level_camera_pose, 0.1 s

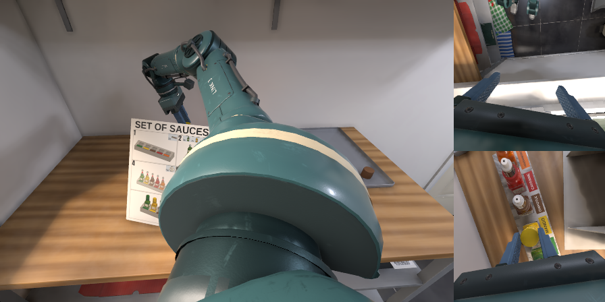R -148 365 664, 33 94 0, -5 2 -100, 34. L -463 144 -165, 0 100 0, -25 0 -97, 110. Base. Head -76 36. Camera 1398, 0 59 81, 100 0 0
R463591416533594500495502400034 L384536209500600500475500403110 B500500500 E500500

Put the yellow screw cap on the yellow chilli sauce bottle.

R463591416533594501496502400049
